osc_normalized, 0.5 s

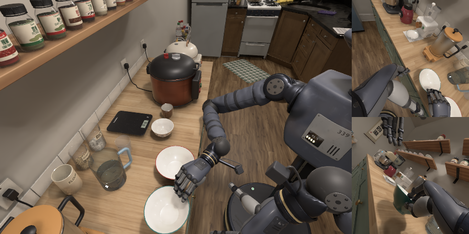R 581 -152 109, 70 12 -70, 68 19 71, 0, tips 19 42 123, 23 55 125, 4 50 125, -12 53 122, -28 50 110. L 559 -13 263, 7 -74 -67, -80 -45 40, 96, tips 15 12 123, 21 -106 124, 4 -106 125, -13 -107 122, -28 -104 102. Camera 738 80 723, -38 -64 -67, -84 54 -3

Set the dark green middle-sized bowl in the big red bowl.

[-0.322, -0.471, 0.177, -0.001, 0.000, 0.109, 1.00, 0.000, 0.000, 0.000, 0.002, 0.010, 0.009, 0.000, 0.000, 0.000, 0.000, 0.000, 0.000, 0.000, 0.000, 0.000, 0.000, 0.000, 0.000, 0.000, 0.000, 0.000, -1.00, 0.000, 0.000, 0.000, 0.000, 0.000, 0.000, 0.000, 0.000, 0.000, 0.000, 0.000, 0.000, 0.000, 0.000, 0.000]
